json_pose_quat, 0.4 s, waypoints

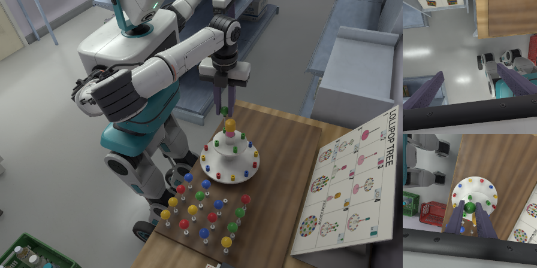R 390 -86 236, 0 1 -100, 100 8 0, 26. L 250 299 259, 0 0 -100, 0 -100 0, 128. Base. Camera 612 -690 823, -31 61 -73, 92 40 -6
{"right": {"position": [0.390, -0.086, 0.236], "rotation": [0.001, -0.677, -0.736, -0.003], "gripper": 0.026}, "left": {"position": [0.250, 0.299, 0.259], "rotation": [0.000, 1.000, 0.000, 0.000], "gripper": 0.128}, "base": [0.000, 0.000, 0.000]}

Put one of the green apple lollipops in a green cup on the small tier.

{"right": {"position": [0.390, -0.086, 0.216], "rotation": [0.001, -0.677, -0.736, -0.002], "gripper": 0.020}, "left": {"position": [0.250, 0.299, 0.258]}, "base": [-0.001, 0.000, 0.000]}
